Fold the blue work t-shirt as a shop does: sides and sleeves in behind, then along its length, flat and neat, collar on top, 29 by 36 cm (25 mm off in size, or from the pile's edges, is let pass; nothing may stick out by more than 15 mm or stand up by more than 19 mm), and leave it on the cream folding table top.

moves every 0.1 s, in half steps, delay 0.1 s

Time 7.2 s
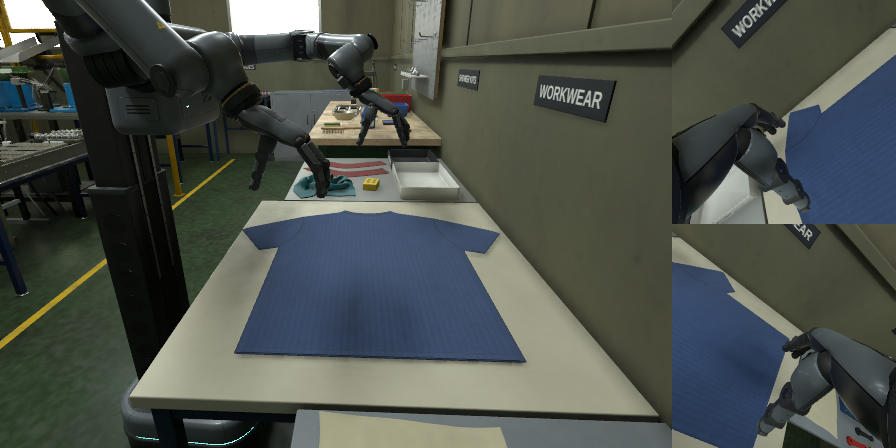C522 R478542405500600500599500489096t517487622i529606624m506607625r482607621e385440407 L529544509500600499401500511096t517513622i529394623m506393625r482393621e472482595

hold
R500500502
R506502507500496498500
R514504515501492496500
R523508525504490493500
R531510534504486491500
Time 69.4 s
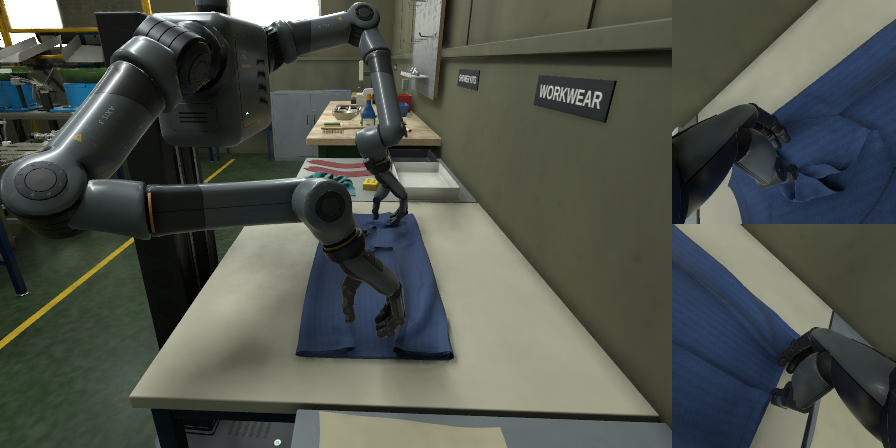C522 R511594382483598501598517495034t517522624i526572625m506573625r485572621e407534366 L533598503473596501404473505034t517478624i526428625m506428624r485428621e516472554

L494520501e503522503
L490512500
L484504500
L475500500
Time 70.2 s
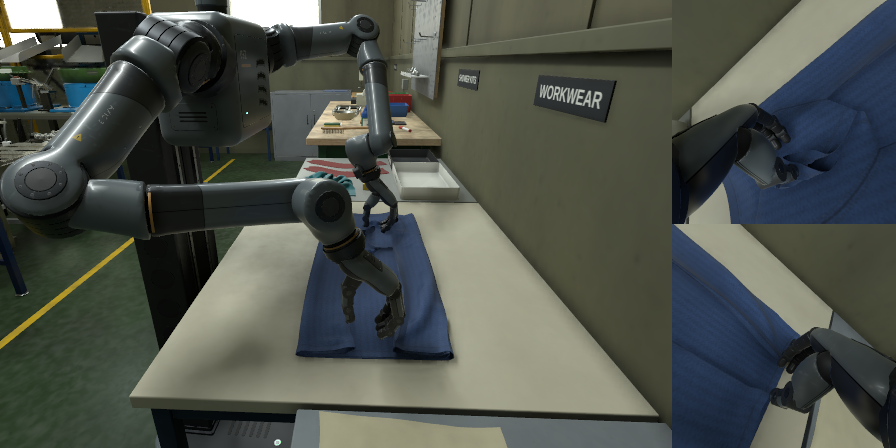C522 R511594382483598501598517495034t517522624i526572625m506573625r485572621e407534366 L525603503473596501404473505034t517478624i526428625m506428624r485428621e516478557

L466500502
L466500504
L468502504500502500500
L470502505
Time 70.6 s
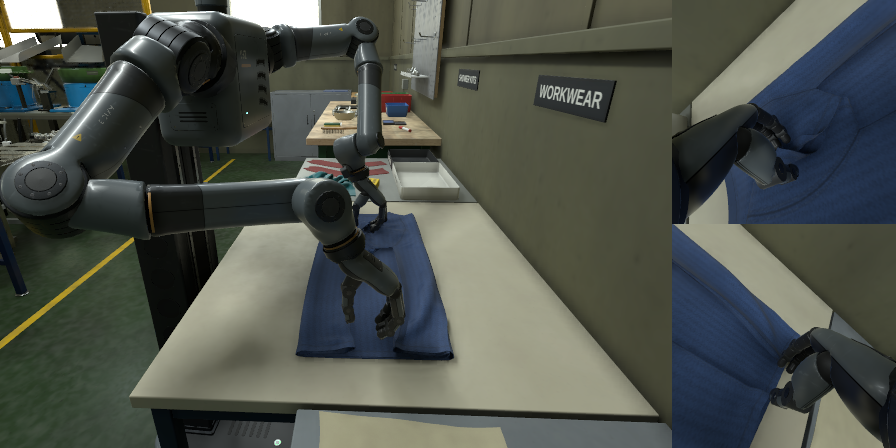C522 R511594382483598501598517495034t517522624i526572625m506573625r485572621e407534366 L518603504473596501404473505034t517478624i526428625m506428624r485428621e516480559

L470500505500502502500
L468500506500504502500
L469500507
L471500507500502500500
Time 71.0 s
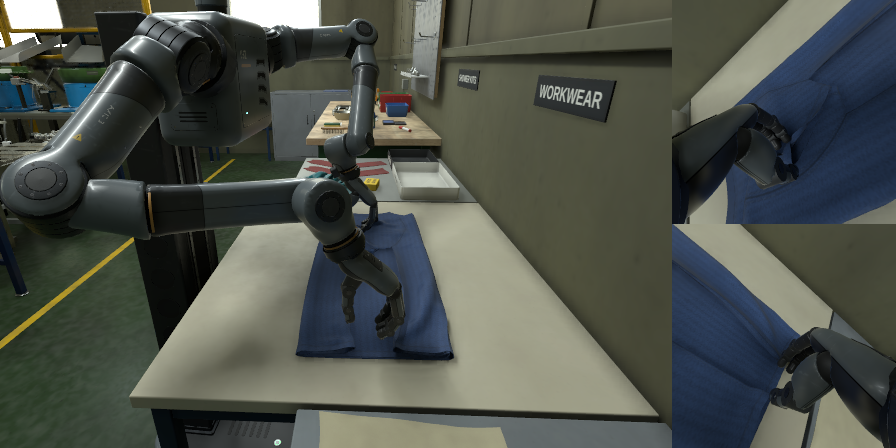C522 R511594382483598501598517495034t517522624i526572625m506573625r485572621e407534366 L511603505472596502404472507034t517478624i526428625m506428624r485428621e515481560

L470500505500502500500
L470500505500502500500
L469500507500504500500
L471502507
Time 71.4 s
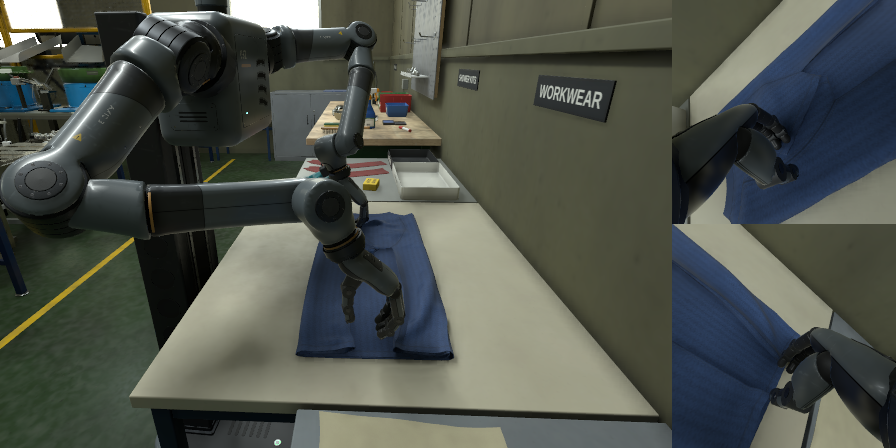C522 R511594382483598501598517495034t517522624i526572625m506573625r485572621e407534366 L505603506472596502404472509034t517478624i526428625m506428624r485428621e515482562

L473500507500502500500e500508498
L472500505500502500500e502502500
L474498504500502500500
L474490504
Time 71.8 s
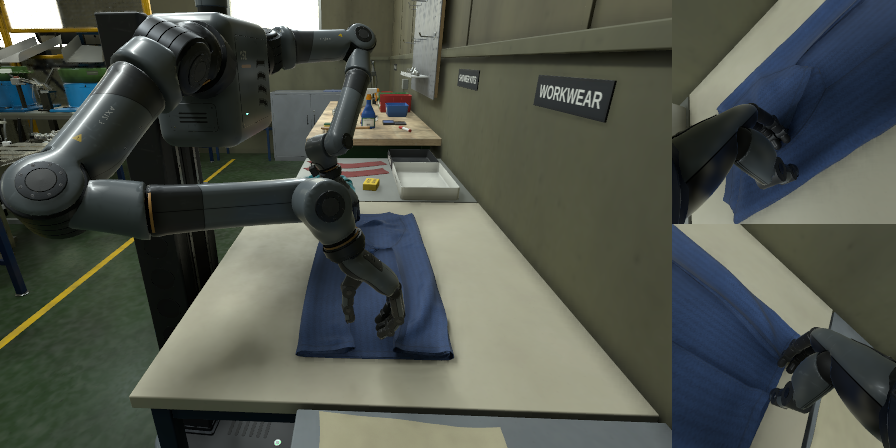C522 R511594382483598501598517495034t517522624i526572625m506573625r485572621e407534366 L498603508473596503404472511034t517478624i526428625m506428624r485428621e515483562

L476478504
L476464504
L480458503
L488474501
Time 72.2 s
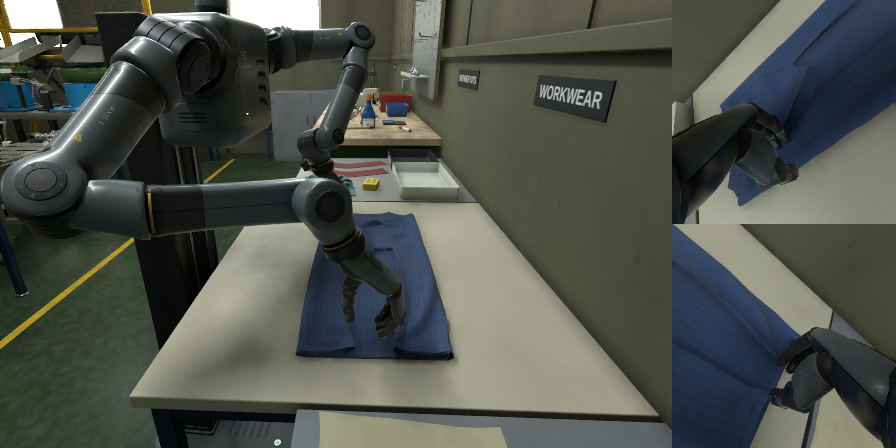C522 R511594382483598501598517495034t517522624i526572625m506573625r485572621e407534366 L493598509473596503404473511034t517478624i526428625m506428624r485428621e513481564

L496492501
hold
L500500500
B500500501
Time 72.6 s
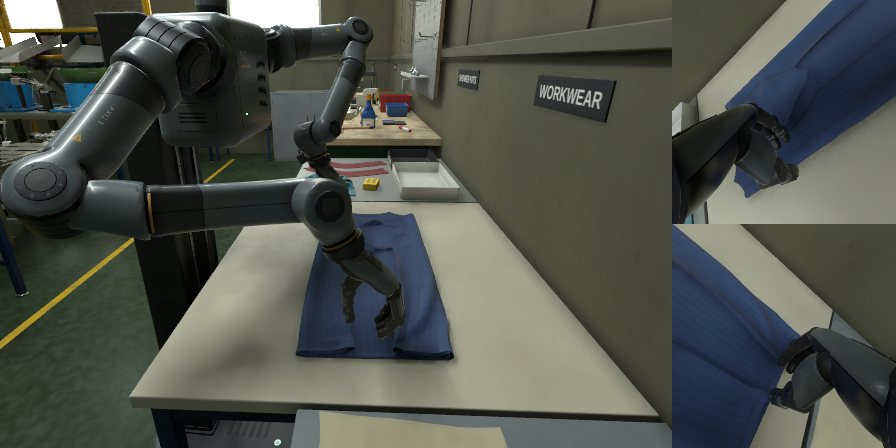C522 R511594382483598501598517495034t517522624i526572625m506573625r485572621e407534366 L491595509473596503405473511034t517478624i526428625m506428624r485428621e512479565

B496500510
B490500528
R499498502 B485499547
B482499556
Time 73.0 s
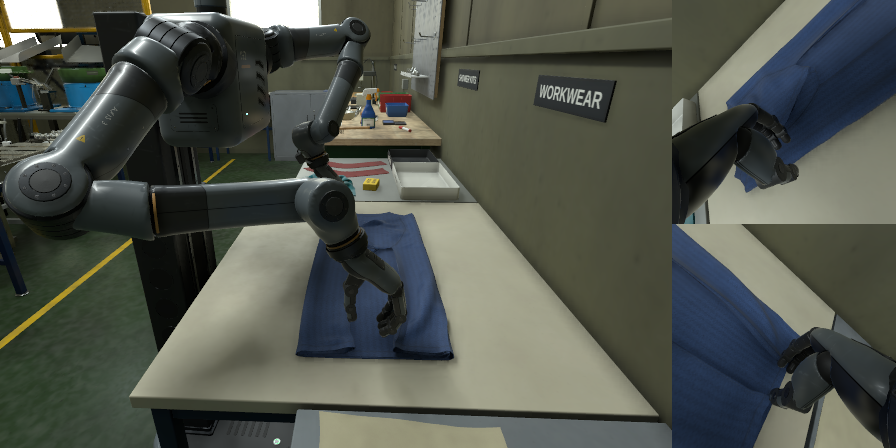C522 R513594385482598501598518498034t517522624i526572625m506573625r485572621e409534366 L489595511472596502404472508034t517478624i526428625m506428624r485428621e508479568

L497500505 B482499554
B485499543
B491500527
L503500495
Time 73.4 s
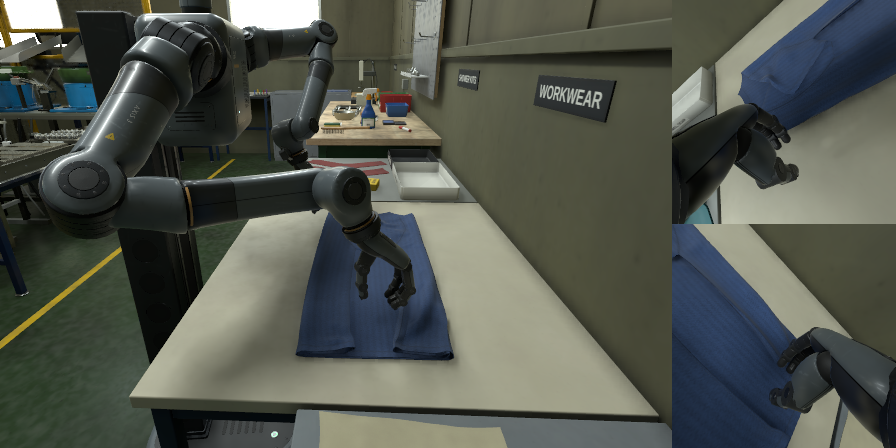C522 R518594402483599497597517514034t517522624i526572625m506573625r485572621e420534366 L474595523473596497404473493034t517478624i526428625m506428624r485428621e484479581

hold
R501502498 L504500499
hold
hold
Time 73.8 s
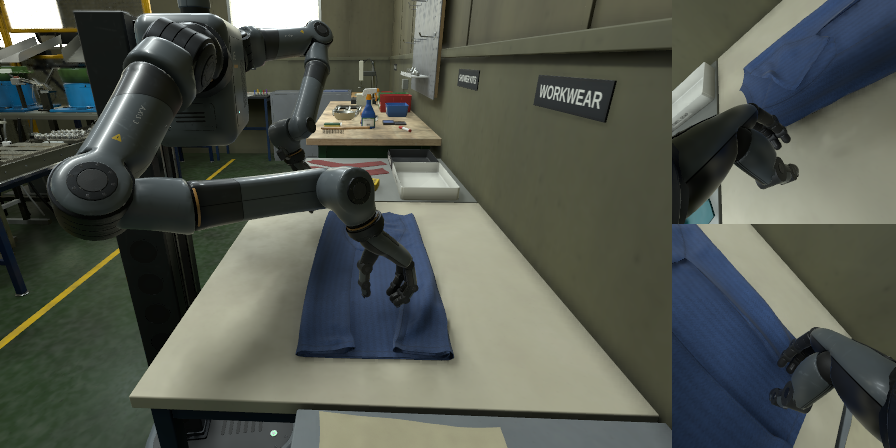C522 R519594402483598497597517516034t517522624i526572625m506573625r485572621e420534366 L474595523472596497404472491034t517478624i526428625m506428624r485428621e482479582

hold
hold
hold
R517492527501490498500t500496500i500505500m500504500r500504500 L523500525500508492500t500504500i500496500m500496500r500496500
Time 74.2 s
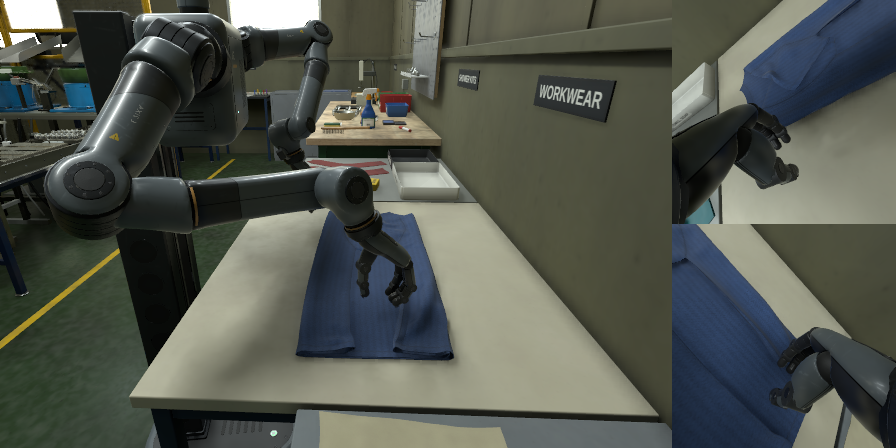C522 R519594402483599497597517516034t517522624i526572625m506573625r485572621e420534366 L473595523473596497404473491034t517478624i526428625m506428624r485428621e482479582

R534482556503482495500t500493500i501507500m500507500r499507500 L543500551499518486500t500507500i501493500m500493500r499493500e449474543
R541480568502480493500 L550500562498522484500e424478561
R539482569502478493500 L547500561498520482500e407494568
R537484567502478493500 L543500549498520482500e377526577
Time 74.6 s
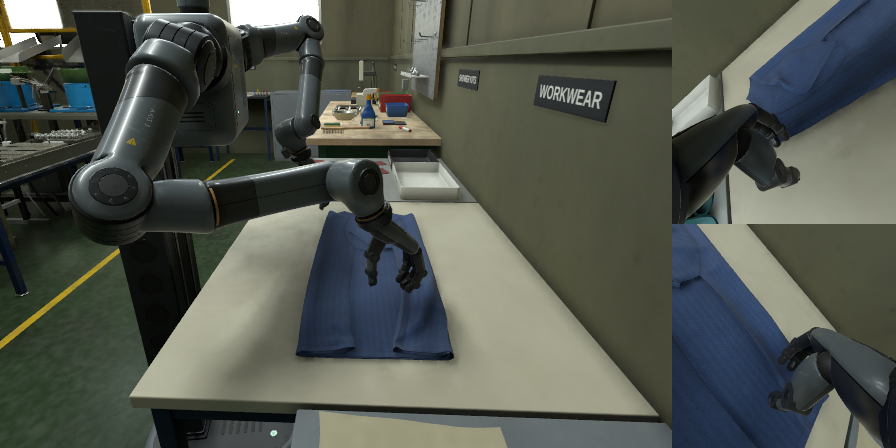C522 R525591412486599497596514526045t517516624i526578625m506578625r485578621e428537366 L481595531481598499402481502045t517484624i526422625m506422624r485422621e473475590

R534486564503480495500 L538500540498520482500e359544573
R531486558505482495500 L529500534500518484500e374546551
R525490552505484495500 L520502522501516485500e407538531
R524492550503484495500 L516500515499516486500e430528517
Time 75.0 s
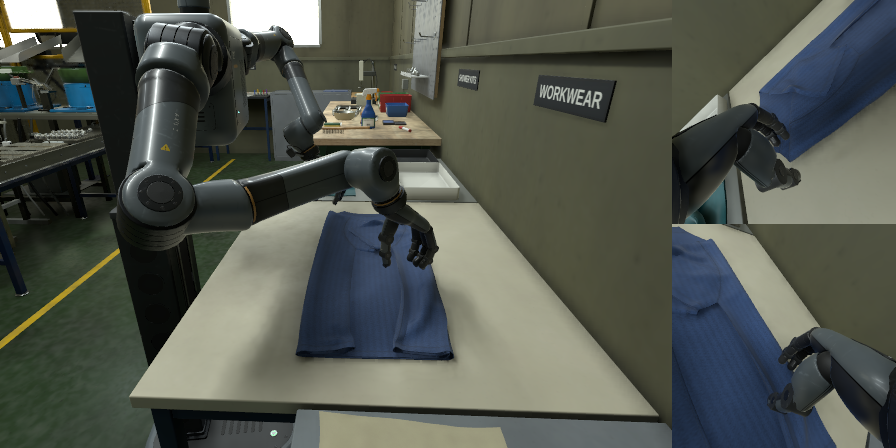C522 R533588426491600497591510541048t517515624i526579625m506579625r485579621e440540369 L490595541493600500402493517048t517485624i526421625m506421624r485421621e446482604

R526492557503482495500 L514500507498520492500e463512507
R527492568502480493500 L513502501500526498500
R526494572502480493500 L512500497498528500500
R522494573504480493500 L510500498498528500500
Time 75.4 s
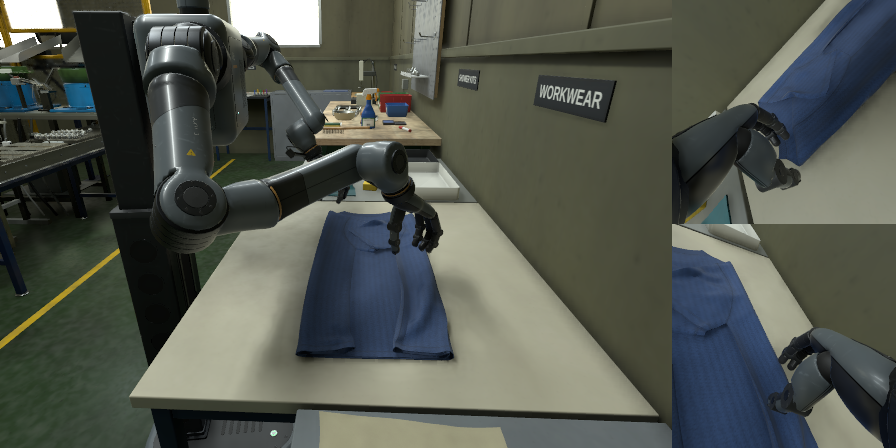C522 R538586439495600498584506553048t517515624i526579625m506579625r485579621e449543373 L494595543499600501405499532048t517485624i526421625m506421624r485421621e438485606

R516494576504478493500 L510502498500528500500
R512496577503478495500 L508502498500528500500
R511500582503480497500 L508500498498528500500
R513502587502480500500 L509500496498528500500e544474487
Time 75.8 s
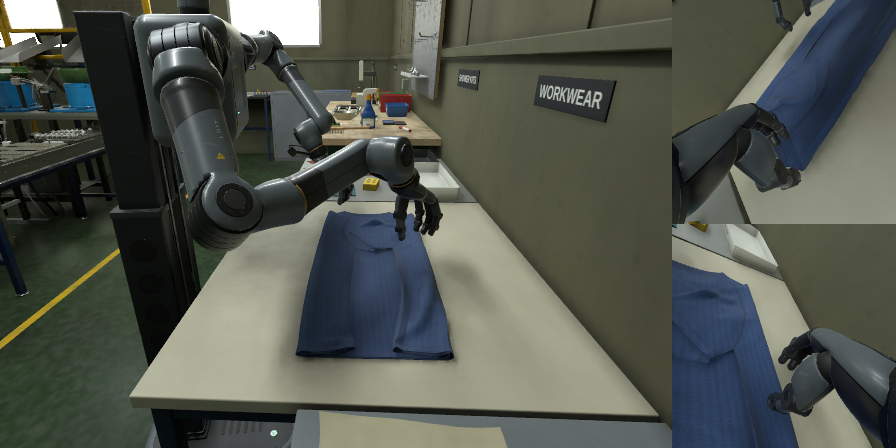C522 R543585456499600499575501566048t517515624i526579625m506579625r485579621e459546380 L496595542499600501415499552048t517485624i526421625m506421624r485421621e441483606

R513502596500480500500 L509502496498530499500e565462478
R512504600500480500500 L508502498500530500500
R511506604502480500500 L506502501500528500500
R512504608502480500500 L506502501500528500500
